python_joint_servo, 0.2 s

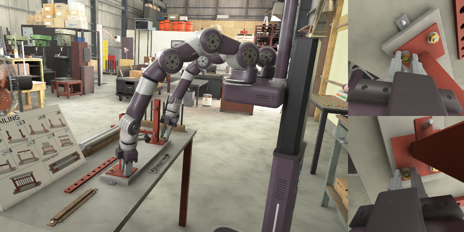R joints -19 85 11 58 40 19 -124, 521 20 48, 11 26 -96, 95 25 17, 23. L joints 48 74 31 51 38 27 -21, 400 478 46, 22 -17 -96, 85 -45 27, 22. Torso joints 867. Base. Camera -258 1204 527, 51 -83 -24, -84 -53 5
right.servo_j([-0.333, 1.485, 0.190, 1.020, 0.700, 0.329, -2.162])
right.gripper.move(0.023)
left.servo_j([0.843, 1.292, 0.548, 0.896, 0.655, 0.469, -0.358])
left.gripper.move(0.022)
torso.move(0.867)
base.move(0.000, 0.000, 0.000)

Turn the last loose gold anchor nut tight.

right.servo_j([-0.334, 1.464, 0.251, 0.968, 0.672, 0.338, -2.514])
right.gripper.move(0.015)
left.servo_j([0.843, 1.338, 0.430, 0.995, 0.690, 0.447, -0.018])
left.gripper.move(0.014)
torso.move(0.868)
